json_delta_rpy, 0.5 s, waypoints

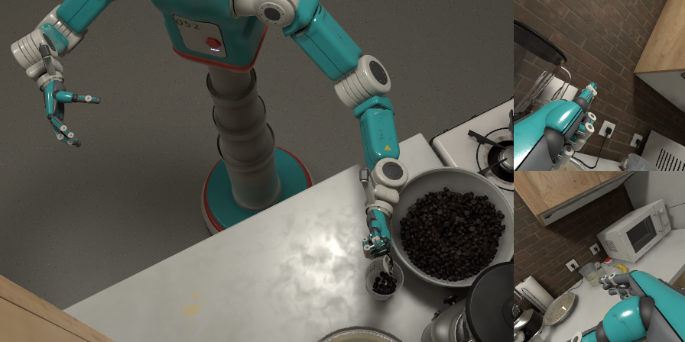R 343 -91 1226, 8 99 -14, 99 -10 -11, 63, tips 10 -8 81, 14 69 82, 3 70 83, -8 70 80, -19 69 68. L 419 391 1166, 83 -55 5, -51 -80 -32, 0, tips 41 -64 52, 15 -29 38, 4 -30 37, -8 -28 31, -19 -29 31. Camera 714 423 2162, -36 -20 -91, -32 94 -9

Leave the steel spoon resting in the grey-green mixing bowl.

{"right": {"position": {"x": 0.3, "y": 0.1, "z": -0.1}, "rotation": {"roll": 0.1, "pitch": -0.1, "yaw": 0.0}}, "left": {"position": {"x": -22.4, "y": 26.5, "z": -3.4}, "rotation": {"roll": 9.5, "pitch": 2.6, "yaw": 17.1}, "thumb": {"thumb_x": 0.6, "thumb_y": 0.6, "thumb_z": 0.7}, "index": {"index_x": 0.2, "index_y": -1.4, "index_z": -1.6}, "middle": {"middle_x": 0.1, "middle_y": -1.4, "middle_z": -2.1}, "ring": {"ring_x": -0.1, "ring_y": -1.4, "ring_z": -0.5}, "little": {"little_x": -0.2, "little_y": -0.2, "little_z": 0.4}}}
